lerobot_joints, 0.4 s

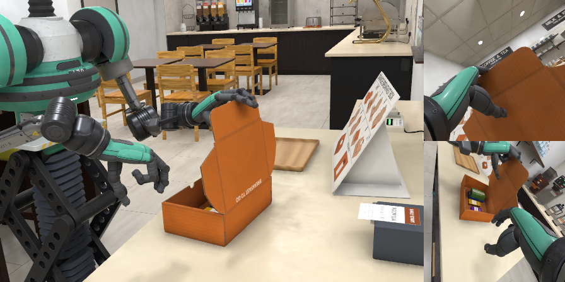R joints 10 51 -4 111 82 -70 -36, 446 -243 153, 9 15 -98, 57 80 17, 55, tips 15 12 124, 24 82 126, 6 82 125, -10 40 66, -22 39 59. L joints 16 12 -40 107 -61 -37 71, 561 7 238, 89 -12 -44, -44 5 -90, 89, tips 15 3 125, 24 -104 123, 7 -97 125, -10 -41 65, -21 -39 60. Torso joints 355. Base. Camera 943 -921 495, -43 86 -28, 90 43 -5
{"right_j1.pos": 10.4, "right_j2.pos": 50.6, "right_j3.pos": -3.7, "right_j4.pos": 110.8, "right_j5.pos": 81.8, "right_j6.pos": -69.9, "right_j7.pos": -35.8, "right_grip.pos": 57, "right_thumb_x.pos": 15.0, "right_thumb_y.pos": 12.0, "right_thumb_z.pos": 124.3, "right_index_x.pos": 23.5, "right_index_y.pos": 82.3, "right_index_z.pos": 125.6, "right_middle_x.pos": 6.3, "right_middle_y.pos": 81.6, "right_middle_z.pos": 125.4, "right_ring_x.pos": -9.8, "right_ring_y.pos": 40.1, "right_ring_z.pos": 65.6, "right_little_x.pos": -21.6, "right_little_y.pos": 38.9, "right_little_z.pos": 59.2, "left_j1.pos": 16.1, "left_j2.pos": 12.4, "left_j3.pos": -39.6, "left_j4.pos": 107.5, "left_j5.pos": -61.3, "left_j6.pos": -37.0, "left_j7.pos": 71.4, "left_grip.pos": 92, "left_thumb_x.pos": 15.1, "left_thumb_y.pos": 3.2, "left_thumb_z.pos": 124.6, "left_index_x.pos": 23.8, "left_index_y.pos": -103.6, "left_index_z.pos": 123.3, "left_middle_x.pos": 6.5, "left_middle_y.pos": -97.0, "left_middle_z.pos": 125.4, "left_ring_x.pos": -10.1, "left_ring_y.pos": -40.7, "left_ring_z.pos": 65.3, "left_little_x.pos": -21.2, "left_little_y.pos": -38.8, "left_little_z.pos": 59.9, "t1.pos": 355.4, "forward.pos": 0.0, "left.pos": 0.0, "turn_left.pos": 0.0}

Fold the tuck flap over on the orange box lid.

{"right_j1.pos": 11.3, "right_j2.pos": 50.4, "right_j3.pos": -4.3, "right_j4.pos": 110.0, "right_j5.pos": 81.8, "right_j6.pos": -70.1, "right_j7.pos": -35.9, "right_grip.pos": 57, "right_thumb_x.pos": 15.1, "right_thumb_y.pos": 12.2, "right_thumb_z.pos": 124.3, "right_index_x.pos": 23.6, "right_index_y.pos": 82.0, "right_index_z.pos": 125.6, "right_middle_x.pos": 6.3, "right_middle_y.pos": 81.2, "right_middle_z.pos": 125.5, "right_ring_x.pos": -9.8, "right_ring_y.pos": 39.9, "right_ring_z.pos": 65.2, "right_little_x.pos": -21.4, "right_little_y.pos": 38.8, "right_little_z.pos": 58.4, "left_j1.pos": 16.5, "left_j2.pos": 11.2, "left_j3.pos": -39.8, "left_j4.pos": 99.9, "left_j5.pos": -81.7, "left_j6.pos": -33.8, "left_j7.pos": 90.5, "left_grip.pos": 75, "left_thumb_x.pos": 15.2, "left_thumb_y.pos": 3.3, "left_thumb_z.pos": 124.6, "left_index_x.pos": 23.1, "left_index_y.pos": -79.3, "left_index_z.pos": 128.0, "left_middle_x.pos": 6.5, "left_middle_y.pos": -97.2, "left_middle_z.pos": 125.4, "left_ring_x.pos": -10.1, "left_ring_y.pos": -39.7, "left_ring_z.pos": 66.3, "left_little_x.pos": -21.5, "left_little_y.pos": -38.9, "left_little_z.pos": 59.3, "t1.pos": 354.8, "forward.pos": 0.0, "left.pos": 0.0, "turn_left.pos": 0.0}
